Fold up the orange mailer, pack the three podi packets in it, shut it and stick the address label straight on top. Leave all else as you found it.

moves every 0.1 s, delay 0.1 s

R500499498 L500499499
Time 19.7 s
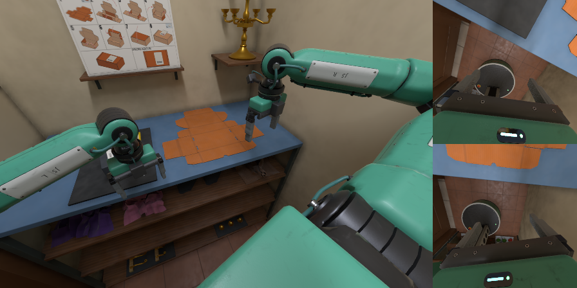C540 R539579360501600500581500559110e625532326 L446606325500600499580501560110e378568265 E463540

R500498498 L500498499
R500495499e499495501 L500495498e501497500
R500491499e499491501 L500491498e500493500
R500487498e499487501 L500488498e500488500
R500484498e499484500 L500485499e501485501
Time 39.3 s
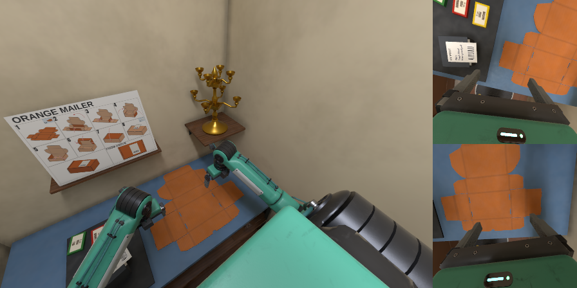C540 R503660373487598515578501563110e578644313 L437659320487598516578500562110e409643232 E463540

B514488481
hold
hold
hold
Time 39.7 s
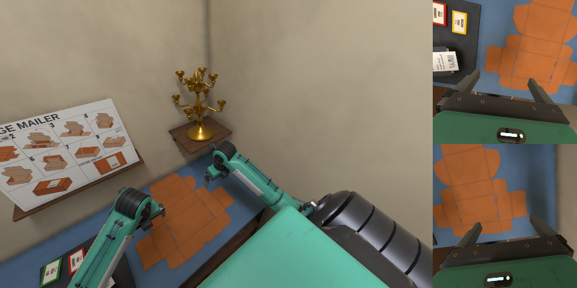C540 R503659372487598515578501563110e578644312 L436659319487598515578500562110e408643231 E463540

hold
hold
hold
hold
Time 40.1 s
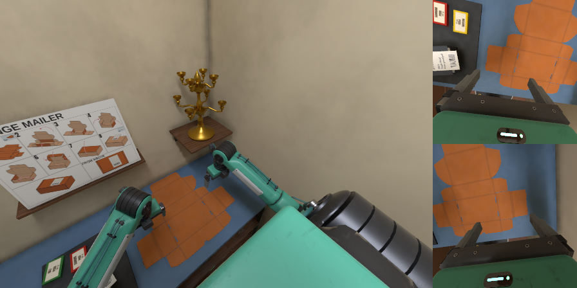C540 R503659373487598515578501563110e578644315 L436659321487598516578500562110e409643234 E463540

hold
hold
hold
R494515508500500500460 L494515508500500500460
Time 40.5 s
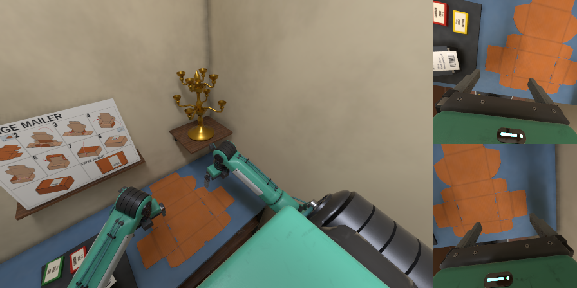C540 R503659373487598516578500563110e578644315 L436659320487598516578500562110e409643234 E463540

R487530517500500500460 L489531517500500500460
R484538521500500500460 L485540520500500500460
R483537521501500500460 L485539520501500500460
R484538520501500500460 L485539519501500500460
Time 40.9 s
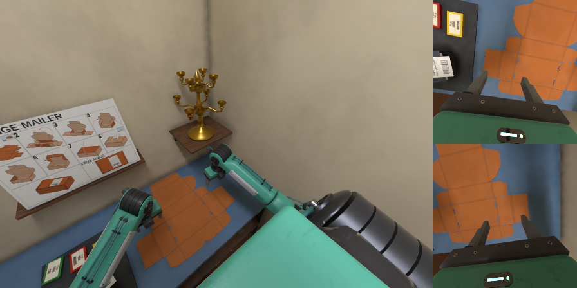C540 R499670379487598515578501563064e574645315 L433669326487598515578500562068e409643234 E463540

R485535518501500500460 L486536518501500500460
R491522511501500501476 L491522511501500500472
L497508504
hold
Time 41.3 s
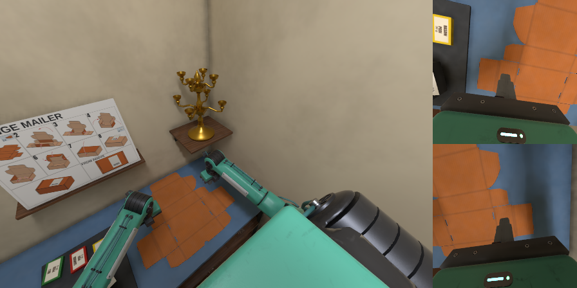C540 R494684386487598515578500563000e569646316 L428684333487598516578500563000e411643235 E463540

hold
hold
hold
R499499500
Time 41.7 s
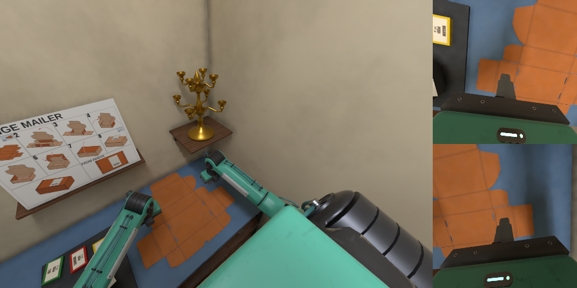C540 R494684386487598516578500563000e569646316 L428684333487598516578500563000e411643235 E463540

R500499500
R500499499 L500499499
hold
hold
E502501
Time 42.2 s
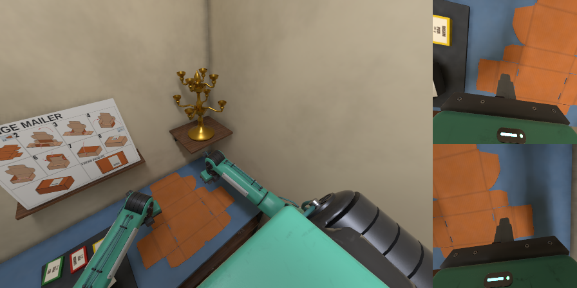C540 R494684387487598516578500563000e569646316 L428684333487598516578500563000e411643235 E463540

E519510
E549525
E582541
E603552
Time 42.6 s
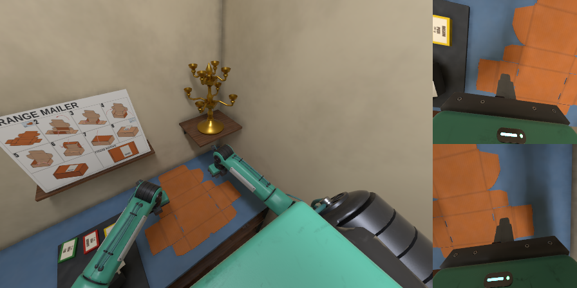C543 R511683387488598517584500554000e577645309 L439683341489598518584500554000e412642245 E469543

E604552
E584542
hold
hold
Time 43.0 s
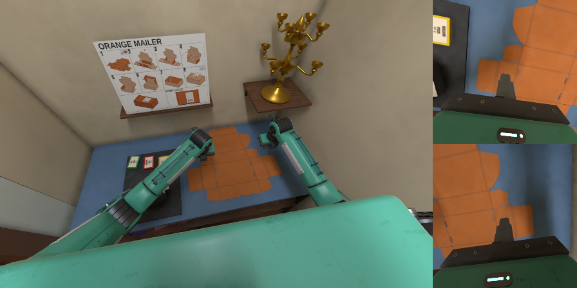C554 R572679373496598521599500517000e603641275 L488679359497598520599500516000e426638282 E492554

hold
hold
hold
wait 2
R504512508503500500500 L493512507503500501500
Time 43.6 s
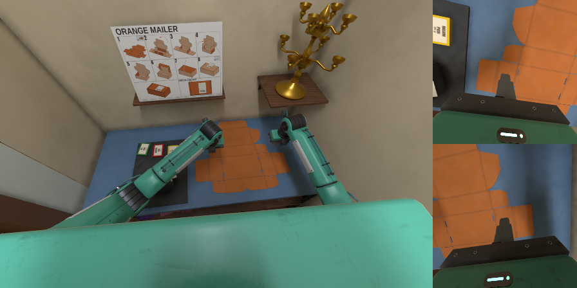C556 R579678370497598521599500512000e605640270 L495678360498598521599500511000e428637286 E495556

R508526517506501500500 L488525516506500501500
R511534522507501500500 L485532521507500501500
R510533522508500501500 L486531521507501500500e495499501
R511533521508500501500 L486532520508501501500e496499501
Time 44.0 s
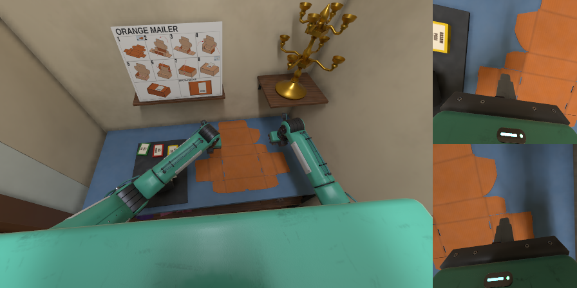C556 R582687375497596527599500511000e604641271 L491687366497596527599500511000e427638285 E495556

R510533520508501501500 L486532518508500501500
R507534517508501500500 L490533515508500500500
R503535513507501500500 L493534512507501500500
R500528507505500500500 L497527507505501500500
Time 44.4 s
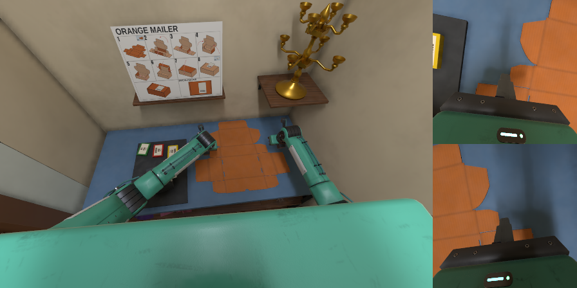C556 R587702384496593536599500510000e600642272 L486701374496593536599500511000e427638285 E495556

R499518502 L500518502
R499512499 L501513499501500500500
R499510499 L500511498
R499508499 L499506498
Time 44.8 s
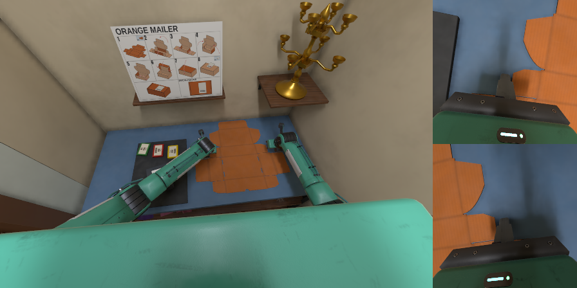C556 R587711386496591540599500510000e598643273 L486710376496591540599500510000e430639284 E495556

hold
hold
R497505501 L501504499
R494502502 L504503500
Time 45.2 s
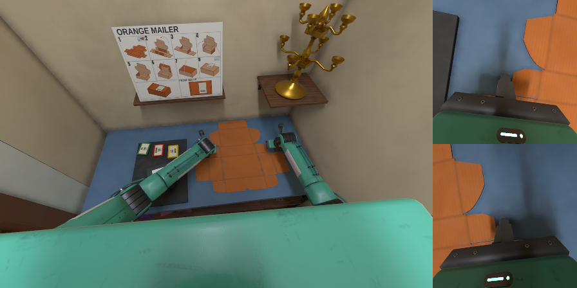C556 R587711387496591541599499510000e597643275 L486710377496591541599500510000e431639285 E495556

R491501502 L507502500
R489500502500500501500 L510501500
R492494500500500504500 L509495501500500496500
R495488499500500506500 L506489500501500493500
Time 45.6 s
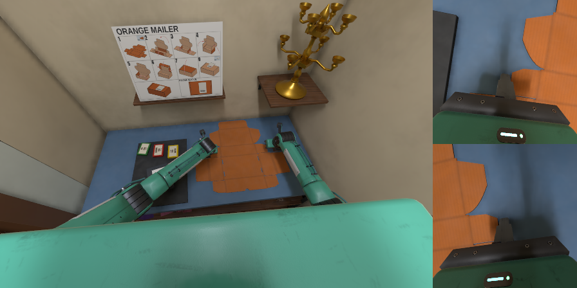C556 R585711387497592540599499510000e596643275 L488710377495591540599501510000e432638285 E495556

R498484498500500506500 L502484499501500493500
R495482497500500505500 L503483497501500494500e491498500
R493482497500500504500 L505482499501500496500
R494486498500500503500 L504485500
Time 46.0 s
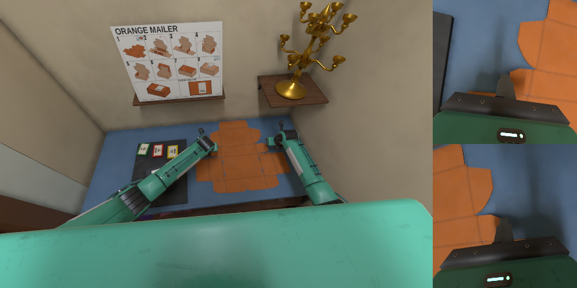C556 R583706386490591540599507510000e598642273 L489705376503591541599493510000e428639283 E495556

R505496500500500499500 L494496499500500501500
R517508502500500495500 L482508498499500504500
R515517501501500494500 L483518497499500506500
R504521500501500495500 L493521498500500505500
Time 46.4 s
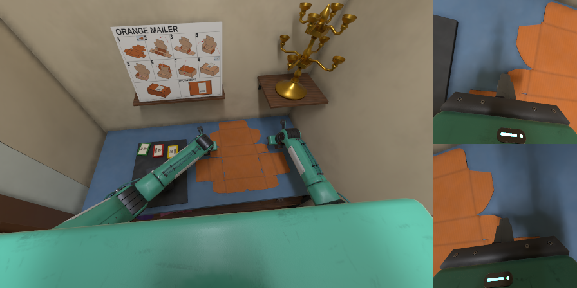C556 R585705386490591540599506510000e599642273 L488704376502591541599493510000e427639283 E495556

R493515498 L505515499500500503500
R488504498 L511505500500500500500
R489493498500500504500 L511493501501500495500
R491486498499500509500 L507487500501500491500
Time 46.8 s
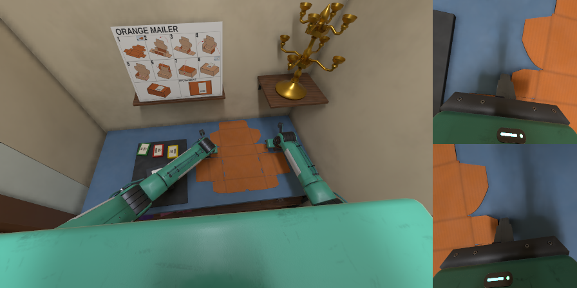C556 R585711386494591540599502510000e596643273 L488710376498591541599498510000e431639284 E495556

R491482498499500513500 L507483499501500487500
R488482497498500514500 L510482500502500486500
R485484496498499513500 L514483500502500487500
R482486496499499511500 L517485501502501489500
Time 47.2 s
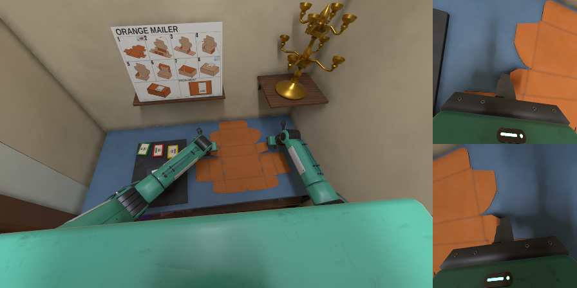C556 R582705386480590539598517509000e598642273 L491704377511590542598483511000e427640282 E495556

R479489496499499509500 L520488501501501490500e502500502
R478491497499500508500 L521490501501500492500e506499504
R477492497 L522492502
R475494496500500502500 L523495501500500498500
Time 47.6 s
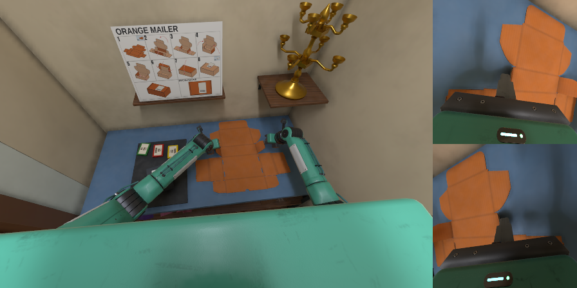C556 R574700386468587538595530509000e597643272 L499699377524587543595469510000e427640281 E495556

R474499495 L524500501
R476506496 L523505501
R476512496500500498500 L522511501500500502500
R477515497500500496500 L520515501500500504500
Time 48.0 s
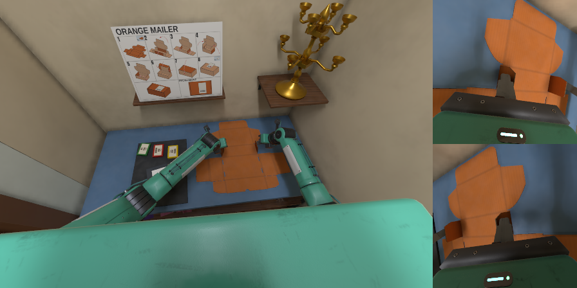C556 R564700384467586538594532509000e593645272 L509699378525587543594468510000e435639284 E495556

R482519498500500495500 L517519501500500505500
R487520498501500496500 L512520500500500504500
R493513498501500497500 L506513499
L501504499500500501500
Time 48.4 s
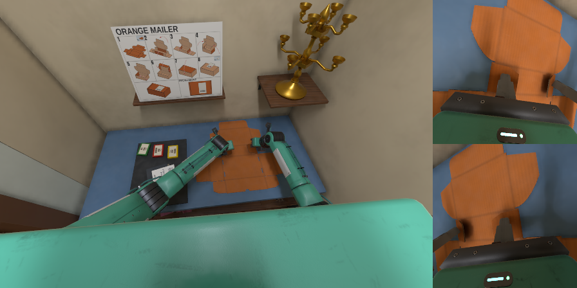C556 R557708384472588538596527510000e587646272 L516707379520588543596474510000e446637286 E495556

R498499499
hold
hold
hold
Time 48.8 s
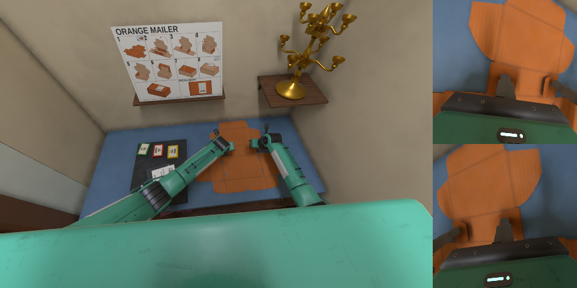C556 R556709384473588538596525510000e586646272 L516708379519588543596475510000e447637287 E495556

hold
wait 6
R502487497500500499500 L499488496500500501500
R505475494500500497500 L498475494500500503500
R507469493501500496500 L498469493499500503500e491499503
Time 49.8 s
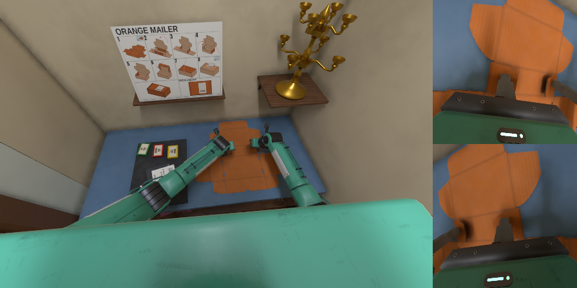C556 R557706383474589538597524510000e587646271 L516705378518588543596476510000e447637286 E495556

R506470490500500496500 L497470490499500503500e491499503
R510473478497500496500 L495474477496500504500e488503497
R514480464493499495500 L493479462492501504500e487507490
R522490456491499494500 L486489453490501504500e483510485
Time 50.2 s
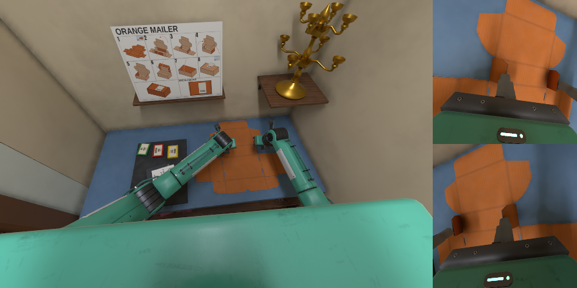C556 R561694376479591536598519509000e592646267 L515694372513591539598481511000e442638285 E495556

R528497456490499494500 L480497451490501504500e480510482
R532503458490499494500 L475503452489501504500e478510481
R533505460490499494500 L475504453489501503500e478509481
R533505460491499494500 L475505454489501504500
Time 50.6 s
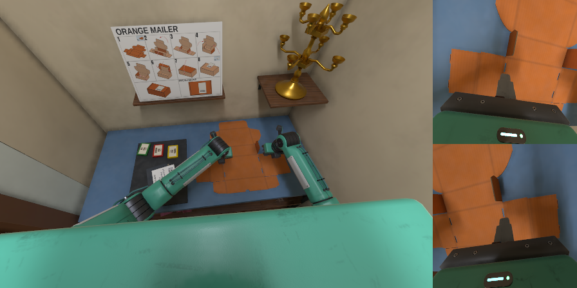C556 R572693360487596523599512509000e601645259 L507692353509596526599488511000e433642278 E495556

R533505459491499494500 L474506453489501504500
R533507459490499495500 L474507453489501504500
R532510461490499495500 L474511454489501504500
R529520466491499494500 L477521460490501504500
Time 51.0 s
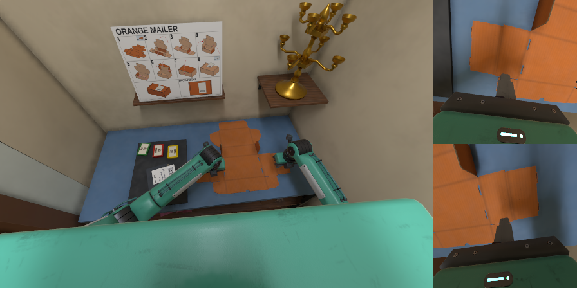C556 R586696343494599510599505509000e611641249 L497695334504599511599495511000e424646269 E495556

R523528472491499494500e504498490 L481529468490501503500
R513521484 L488522481493501502500
R504508494 L495508493497500501500
R500499499500500499500
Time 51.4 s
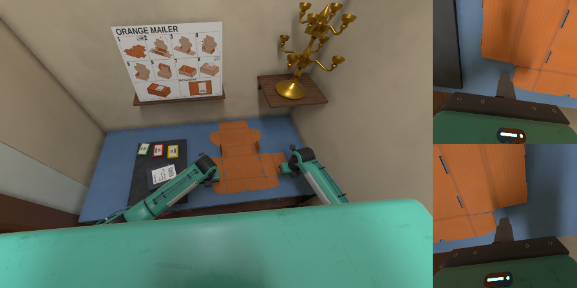C556 R594705334500600500600500510000e615640244 L491704323500600500599500510000e420648263 E495556

L500499499
hold
hold
hold
R494510497 L503511497
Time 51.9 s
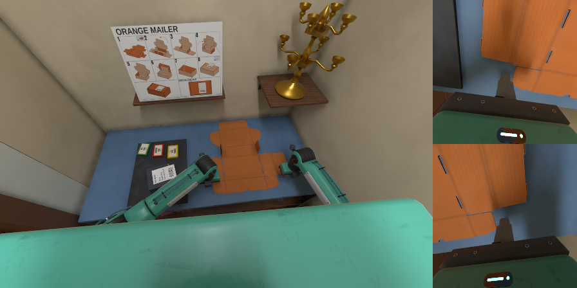C556 R594704334501600500600499510000e615640244 L491704323500600500599500510000e420648263 E495556

R490521494500499500500 L506521496
R490521494 L506521496
R493514497 L505513498
R494506498 L505506499
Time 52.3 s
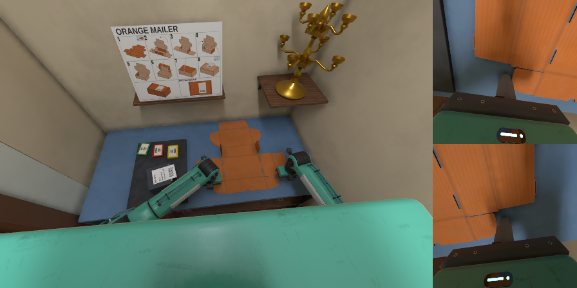C556 R592711332501600500599500511000e612641243 L493710322500600500599500510000e423648262 E495556

R492503498500500501500 L506501500
R491498498499500504500 L507496500500500496500e499500502
R493492499499500506500 L506490500501500494500
R495486498500500507500 L502485500501500494500
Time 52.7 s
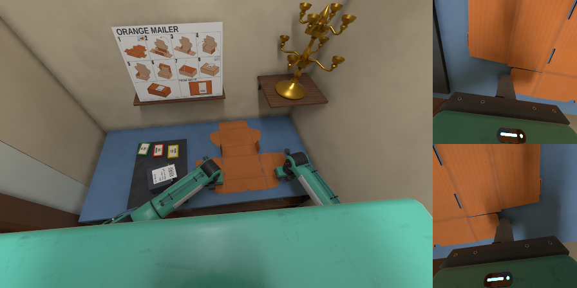C556 R590711332499600499599501511000e611642244 L495711322501600499599499510000e424649263 E495556

R494482497500500506500 L504482499501500494500
R491482497500500505500 L506482499501500495500
R493485498 L506486499
R504496499500500499500 L495496498500500500500
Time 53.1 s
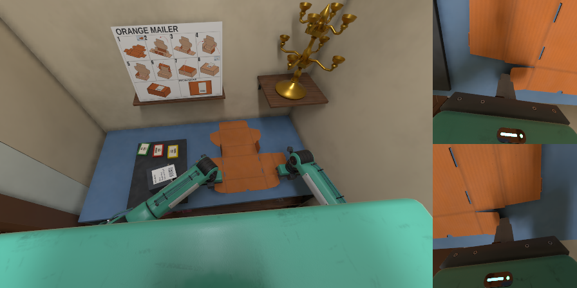C556 R589705332492600499599508511000e613641243 L496705323508600501599492510000e421648262 E495556

R515509501500500496500 L484508497500500504500
R514518501501500494500 L484518497500500505500
R505520500501500495500 L493521498499500505500
R494514499 L504515500
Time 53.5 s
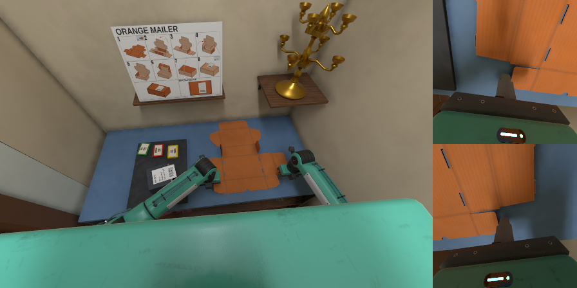C556 R592708332496600499599504511000e614640243 L492707322504600501599496510000e420648261 E495556

R488504498 L511504501500500500500
R486495498500500505500 L511494501501500495500
R488488498499500510500 L507487500502500491500
R489483498499500513500 L507483500502500487500
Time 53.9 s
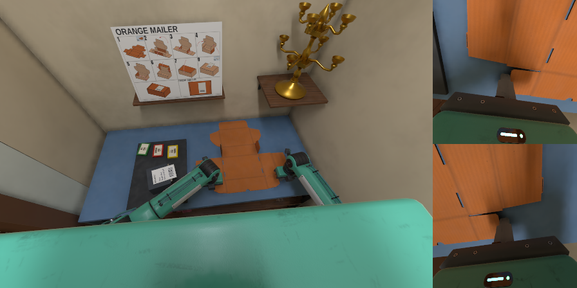C556 R589711332497600499599504511000e611642243 L495710323504600500599496511000e423649261 E495556

R487482497499500514500 L511482500502500486500
R484484496499500513500 L515483500501500487500
R481486496498500511500 L518485500501500488500e499500498
R478488495498499510500 L521488500501500490500
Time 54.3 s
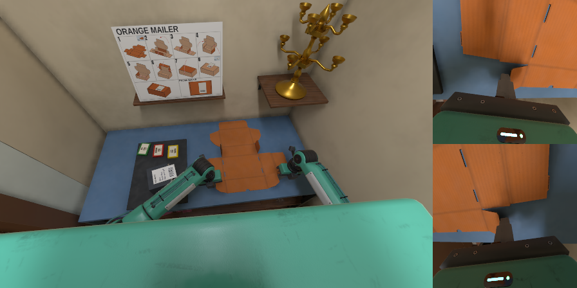C556 R586704332479598498597521510000e613641243 L499703323521598502597479510000e420649258 E495556

R478489496499500508500 L520490501501500492500
R477491496500500505500 L522491502501500495500
R475494496 L523495501
R474500496 L524500501
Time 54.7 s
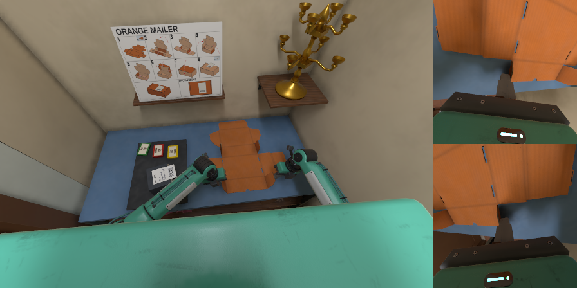C556 R577700331468595497594532510000e611642242 L508699324532595503594468510000e422650258 E495556

R475505497 L523506502
R476511497500500498500 L522511502500500501500
R478516497501500496500 L520516502500500503500
R482520498501500495500 L517520501500500505500
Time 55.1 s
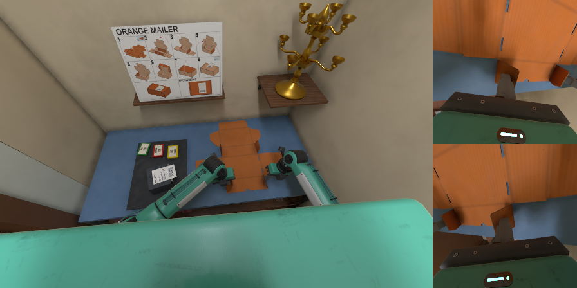C556 R567702330469595497595531510000e606645242 L518701325531595503594469510000e431650261 E495556

R487520498501500496500 L512520500500500505500
R493513499 L506513499
R496504499500500499500
hold
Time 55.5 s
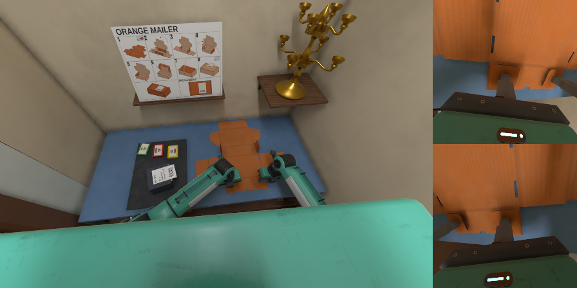C556 R562710329474597498596526510000e601647242 L523709325525597503596475510000e439649263 E495556

hold
hold
hold
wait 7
R500488499500500499500 L498488499499500501500
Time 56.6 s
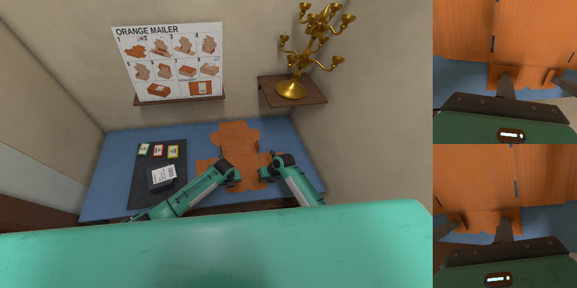C556 R562710330475597497596525510000e601647243 L523709326525597503596475510000e439649264 E495556

R502475499500500498500 L496474499499500502500
R505467499501500497500e506497501 L495466499500499503500
R504467500502497497540e507497504 L495467495500499504500
R494474507505483498540e510495516 L493469483501499504500e493500500
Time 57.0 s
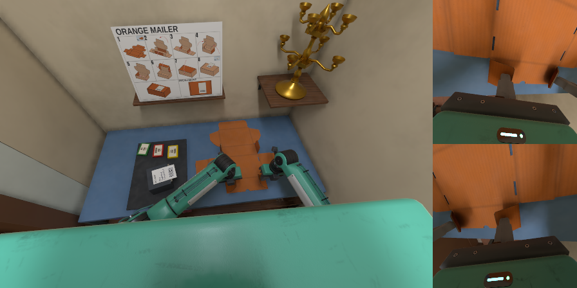C556 R563698329479598498597521512006e604645243 L522697325521598503597479511000e438649265 E495556

R484483516507467500540e511493530 L490474470503500505500
R477491521509459501540 L485488461504500505500
R475498522510457502540 L484505459504500505500
R475504520510458502523 L488526472504499506500
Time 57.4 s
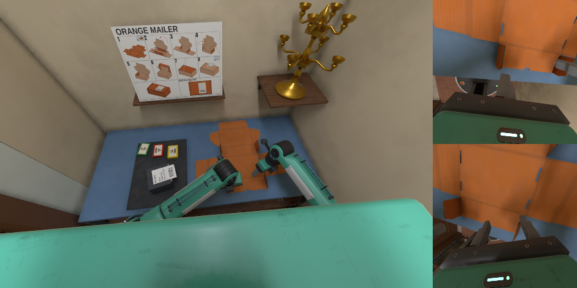C556 R556694337479598498582518555077e607643252 L517691313515599507598484511000e433650260 E495556

R476508520510458502500 L494538487504499506500
R476511520510457501500 L499529497
R477512520510458501500 L500511499
R476512520510458502500
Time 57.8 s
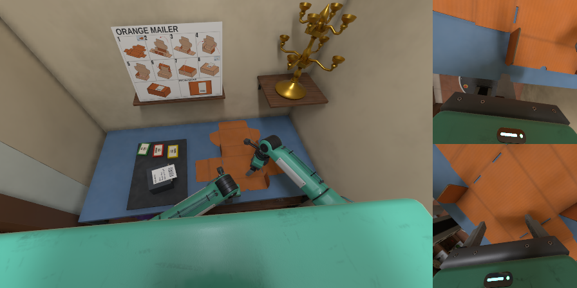C556 R547698346478597498534510594090e608640267 L516703308509599511599490511000e431652254 E495556

R476513518510461502500
R480519513507475501500
R486524507503490500500e481505508 L499499499
R494522503
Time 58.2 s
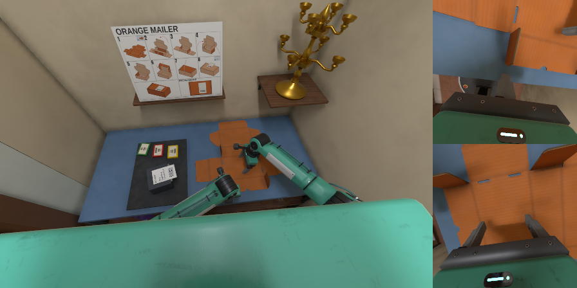C556 R539706352477597497489500599090e604638278 L516703308509599511599490511000e431652253 E495556

R497516500
R500513499
R499513498
R499513499
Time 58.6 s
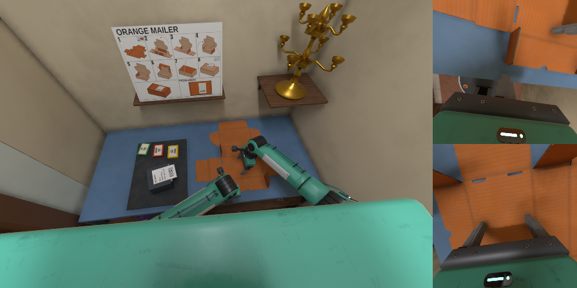C556 R538711354477597497489501599090e599640280 L516703308509599511599490511000e431652254 E495556

hold
hold
R499513498
hold
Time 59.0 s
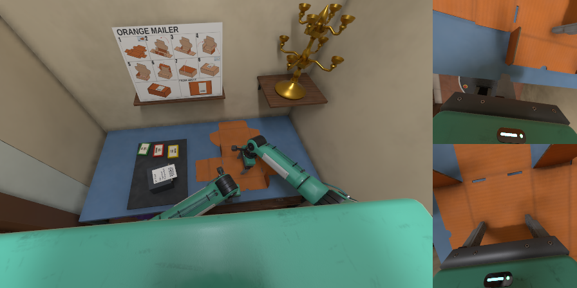C556 R538711354477597496489501599090e599640281 L516703309509599511599490511000e431652255 E495556

hold
hold
L500499501
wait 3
L500500514
L500499527499501500500
L500491528498501500500
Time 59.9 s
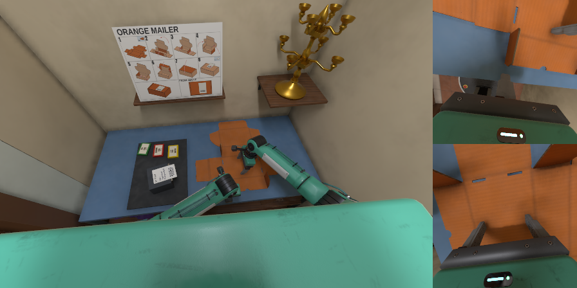C556 R538711355477597496489501599090e599640281 L516703311509599511599490511000e432652256 E495556

L498484521498500500500e502495519
L497482521499500499500
L497484524
L497487526500500500500
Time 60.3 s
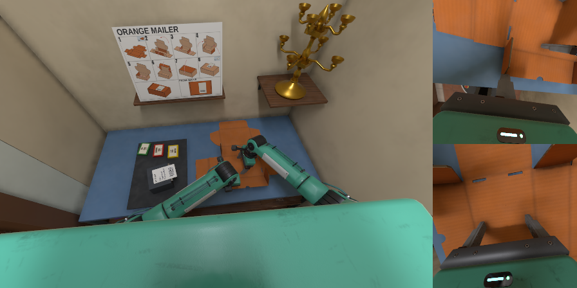C556 R538711355477597497489501599090e599640281 L516698320509599508599490510000e434649264 E495556

L496491527
L496495528499500500500
L496499528
L496503527499500500500
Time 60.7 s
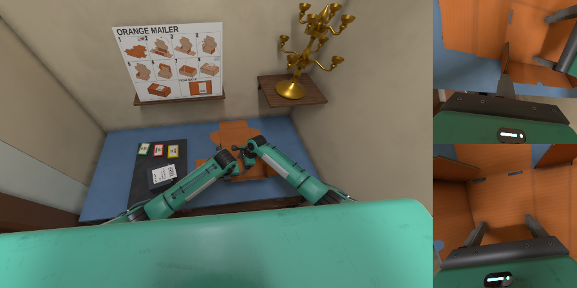C556 R538711355477597497489501599090e599640281 L515693330509599506599490510000e436647271 E495556

L496506525
L496506520
L497506514500500500500
L497506511
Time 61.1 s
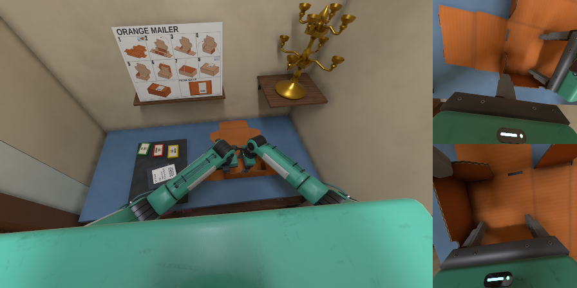C556 R538711355477597497489501599090e599640281 L514693339510599505599490510000e438644277 E495556

L497507512
L497507509
hold
hold
